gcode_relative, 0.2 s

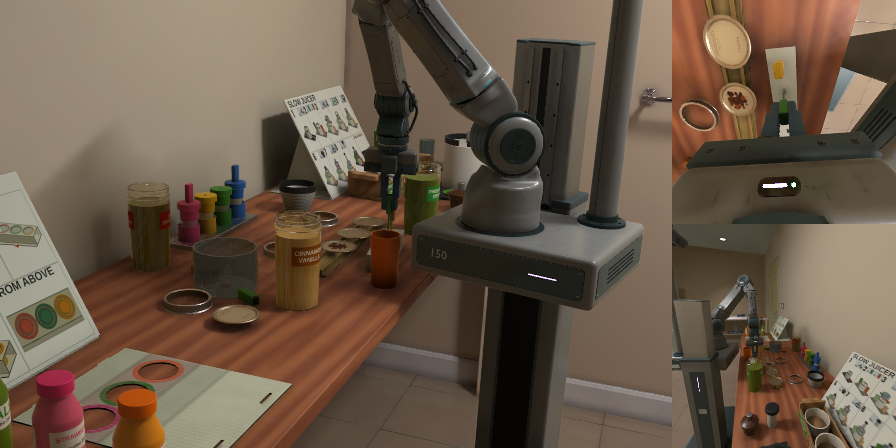R -22 -291 118, 0 -1 -100, -37 93 0, 11. Base. Camera 1465 585 569, -79 -54 -28, -57 82 3

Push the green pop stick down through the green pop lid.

G91 G1 X2.8 Y-17.6 Z23.6 A-0.1 B-0.1 C-0.5 S0.0
